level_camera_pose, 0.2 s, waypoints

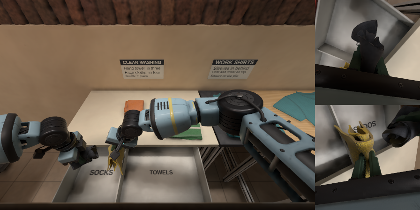R -185 505 248, -50 87 0, -87 -50 0, 10. L -329 534 221, 0 100 1, -28 -1 96, 22. Base. Head 0 44. Camera 1410, 0 69 72, 100 0 0
R454626312450587500413450500010 L418634305500600501472499596022 B500500500 E500500

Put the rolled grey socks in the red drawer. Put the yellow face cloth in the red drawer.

R450628311441581500419441500005 L417639305501600500472500596021
